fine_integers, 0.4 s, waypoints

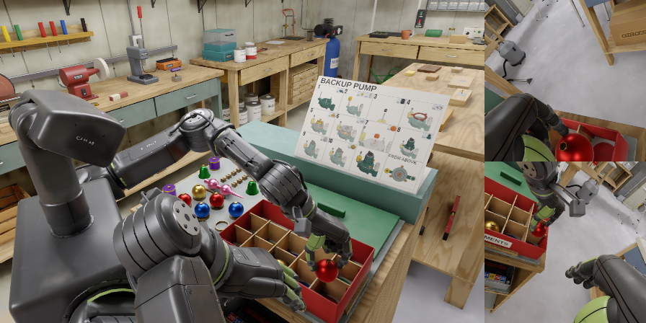R 218 -261 1124, 0 0 -100, 100 0 0, 96, tips 15 -12 123, 21 106 124, 4 106 125, -13 107 122, -28 104 102. L 461 -170 996, -4 -5 -100, -92 40 1, 27, tips 15 -18 124, 15 -75 125, 6 -44 67, -10 -41 59, -21 -41 54. Base. Camera 72 -526 1531, 41 77 -48, 87 -49 -3
21755,-26063,112422,-22211,-22207,13,9600,1494,-1204,12306,2111,10565,12424,395,10633,12532,-1255,10668,12163,-2815,10436,10223,46104,-16966,99624,16872,-25802,388,2666,1519,-1819,12402,1513,-7536,12527,629,-4435,6667,-999,-4144,5892,-2149,-4050,5373,0,0,0

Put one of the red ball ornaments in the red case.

21842,-25962,112407,-22211,-22212,11,9600,1492,-1200,12307,2112,10562,12425,393,10631,12533,-1256,10666,12164,-2816,10434,10224,46515,-18475,93833,16896,-25800,493,1160,1488,-2349,12353,1562,-6976,12463,631,-4443,6669,-1009,-4160,5855,-2107,-4050,5380,-1,-20,1
